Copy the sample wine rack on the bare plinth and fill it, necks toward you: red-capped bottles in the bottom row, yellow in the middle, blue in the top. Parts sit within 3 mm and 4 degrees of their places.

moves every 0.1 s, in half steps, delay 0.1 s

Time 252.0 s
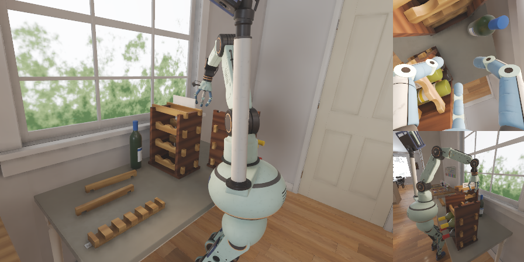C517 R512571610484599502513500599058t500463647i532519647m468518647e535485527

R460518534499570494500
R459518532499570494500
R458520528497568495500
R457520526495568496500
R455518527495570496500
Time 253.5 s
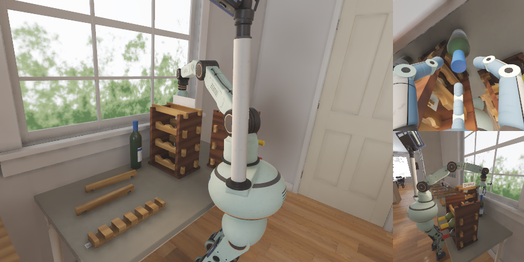C517 R480589627500600499598500480058t500463647i532519647m468518647e515515549

R500500500
hold
R500512500t500502499i497498499m503498499
R501530502t500510497i487492496m513493496
R500542504502500499500t500502499i497498499m503498499
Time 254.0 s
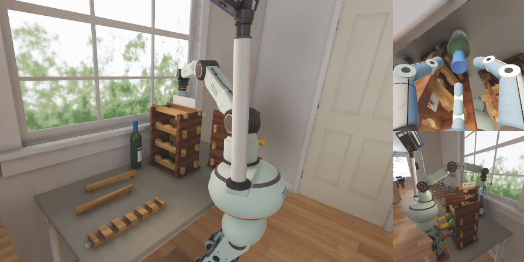C517 R480590627500600500598500480057t500463646i531518646m469518646e515515549

R500546504t500511498i487493496m513493496
R500542500t500501502i500500502m500500502
R500536500t500501502i500500502m500500502
R500526500t500501502i502501503m494503503
R500514500t500505498i494497498m506496498
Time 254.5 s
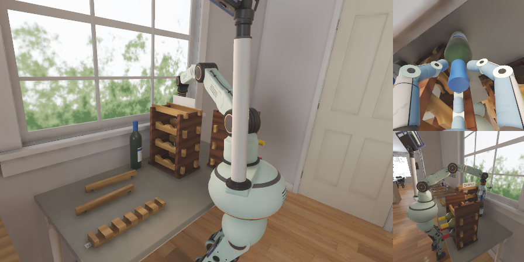C517 R480602628500600500598500480039t500471646i523513645m477513646e514519550

Rt500514494i483490492m518490492
Rt500503499i497498499m503498499
Rt500505499i494497498m507496497
Rt500511496i485492492m516491492
Rt500516493i480488488m522488487
Ri480489488
